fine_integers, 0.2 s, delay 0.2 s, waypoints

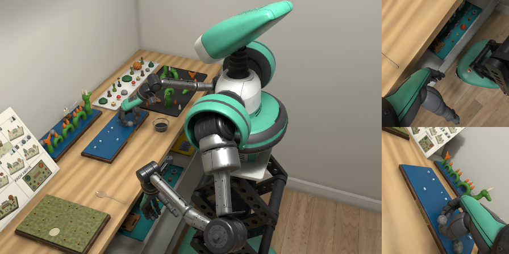R 510 -88 40, 7 4 -100, 85 52 8, 20, tips 15 27 124, 24 63 126, 6 61 125, -10 43 56, -22 42 51. L 180 268 -27, -61 10 -79, -74 26 61, 96, tips 15 12 123, 21 -106 124, 4 -106 125, -13 -107 122, -28 -104 102. Base. Camera -190 1032 1035, 27 -74 -62, -94 -35 1
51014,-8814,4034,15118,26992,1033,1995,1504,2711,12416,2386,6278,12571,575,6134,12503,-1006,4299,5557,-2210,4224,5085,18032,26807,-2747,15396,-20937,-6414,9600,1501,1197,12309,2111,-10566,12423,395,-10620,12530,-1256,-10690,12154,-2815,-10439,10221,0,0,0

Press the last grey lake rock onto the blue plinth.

51055,-8848,2545,15106,27005,1003,499,1744,5593,11364,2196,4822,12040,590,4886,11946,-1015,4312,5523,-2174,4231,5100,18061,26800,-2744,15469,-20994,-6370,9600,1500,1197,12309,2112,-10566,12424,394,-10619,12530,-1257,-10691,12154,-2815,-10438,10222,1,16,-3
